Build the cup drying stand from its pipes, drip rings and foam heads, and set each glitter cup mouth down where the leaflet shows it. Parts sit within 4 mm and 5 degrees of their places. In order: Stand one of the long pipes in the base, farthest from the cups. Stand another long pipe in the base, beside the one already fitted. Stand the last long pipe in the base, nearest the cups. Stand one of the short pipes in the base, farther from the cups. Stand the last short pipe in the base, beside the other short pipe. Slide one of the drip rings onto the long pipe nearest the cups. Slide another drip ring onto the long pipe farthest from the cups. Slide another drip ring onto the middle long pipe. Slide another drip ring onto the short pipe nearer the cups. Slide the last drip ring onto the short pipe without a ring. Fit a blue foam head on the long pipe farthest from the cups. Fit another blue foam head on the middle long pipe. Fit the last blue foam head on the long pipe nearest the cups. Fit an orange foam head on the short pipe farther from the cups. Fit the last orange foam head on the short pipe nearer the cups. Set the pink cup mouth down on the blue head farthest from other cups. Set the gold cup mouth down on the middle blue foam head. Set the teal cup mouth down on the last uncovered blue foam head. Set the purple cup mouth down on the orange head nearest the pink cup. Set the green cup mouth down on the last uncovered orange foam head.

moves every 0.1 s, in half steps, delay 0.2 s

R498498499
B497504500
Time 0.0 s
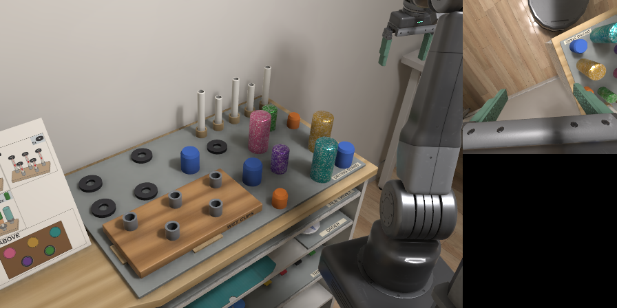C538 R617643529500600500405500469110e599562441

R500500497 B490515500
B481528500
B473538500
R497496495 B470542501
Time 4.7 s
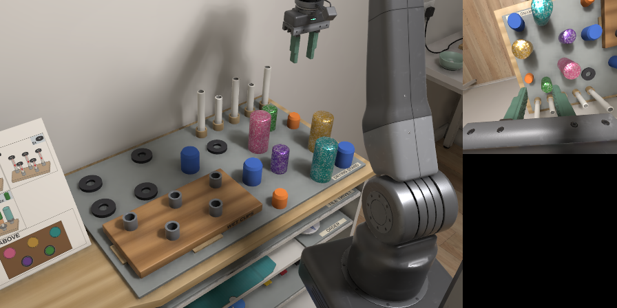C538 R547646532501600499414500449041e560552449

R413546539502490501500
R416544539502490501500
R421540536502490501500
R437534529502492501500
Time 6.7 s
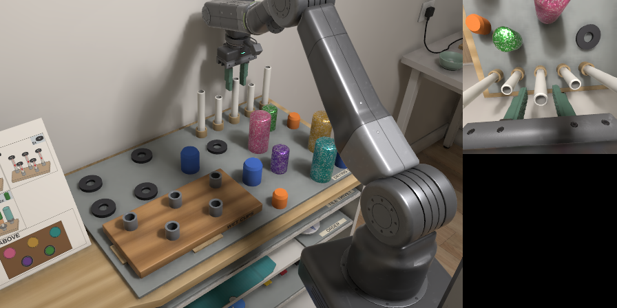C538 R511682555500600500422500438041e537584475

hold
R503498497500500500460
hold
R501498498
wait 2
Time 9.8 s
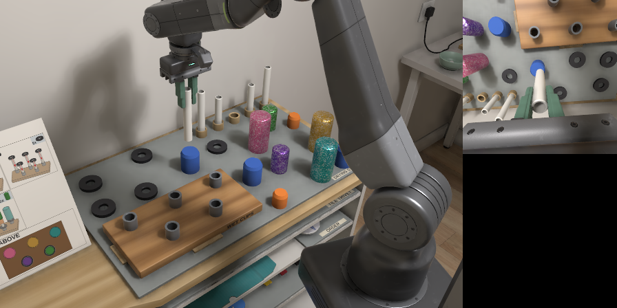C538 R477658489500600501422501438020e532553430

R454510402
R455510403
R454510405
R454510405
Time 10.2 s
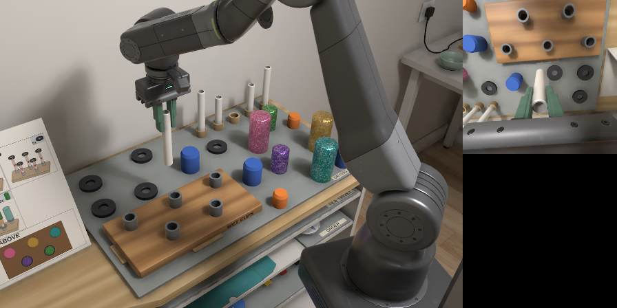C538 R466661468500600501422501438020e529552420

R453510404
R456510409
R461510416
R470508433
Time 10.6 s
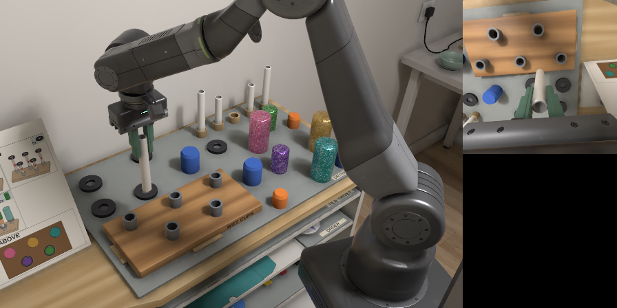C538 R456663448501600501422501438020e524553411

R477506452
R489504475
hold
R503498500
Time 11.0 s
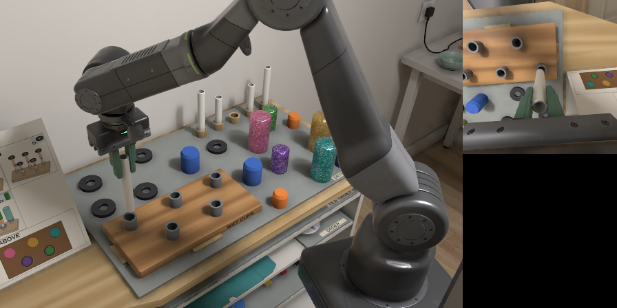C538 R450665437500600501422501438020e521554407

hold
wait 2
R504498501
hold
hold
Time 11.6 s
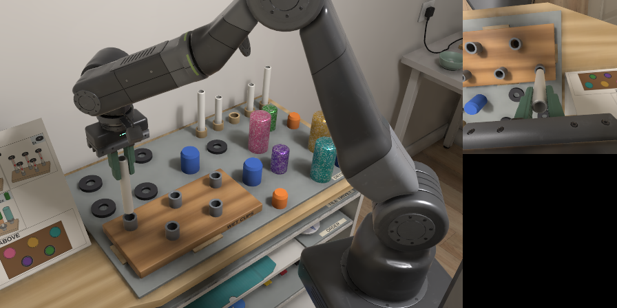C538 R451665437500600500422500438020e521554407

hold
R501512498
R501524498
R500528500
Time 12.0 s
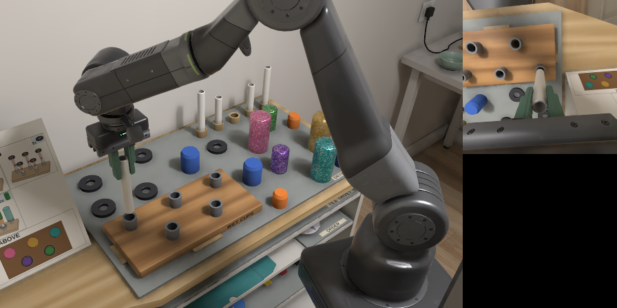C538 R451666437500600500422500438020e521554407

R502524501
R503528500
R503532500
R503530500
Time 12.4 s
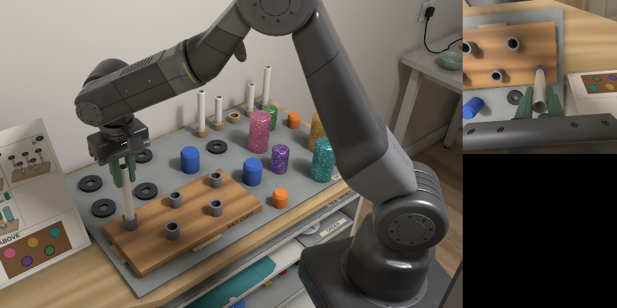C538 R450672437500600500422500438020e518556408

R503524500
R503514500
hold
hold
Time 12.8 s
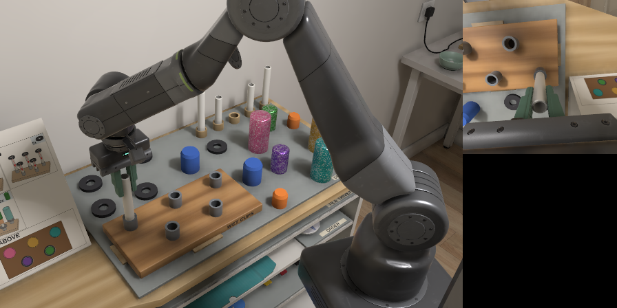C538 R450677437500600500422500438020e515558408

R503502500500500500521
hold
hold
hold
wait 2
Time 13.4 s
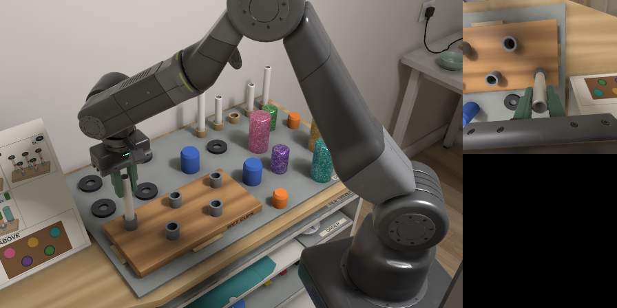C538 R451678437500600500422500438041e515559408

R501486498
R501468498
R503448503
R505432507
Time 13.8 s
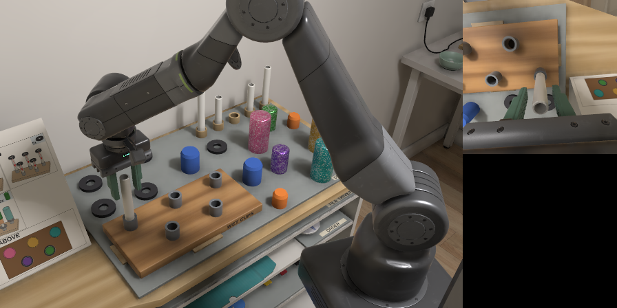C538 R450676437500600500422500438041e517557408

R511436522
R518454541
R526476566
R532492586
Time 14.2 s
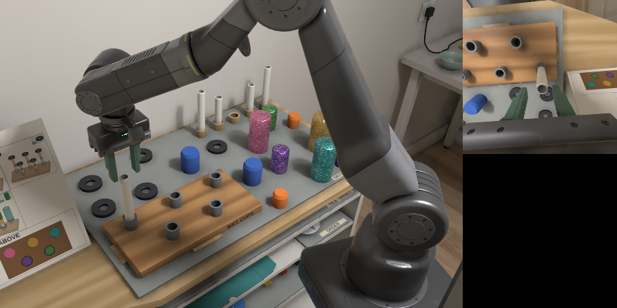C538 R452663440500600500422500438041e523553409

R538502599
R539506600
R539506600
R540506598
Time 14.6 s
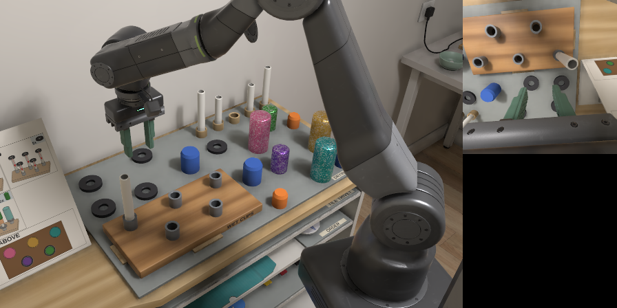C538 R458662459500600500422500438041e525554418

R539504600
R538504599
R538506599
R540506598
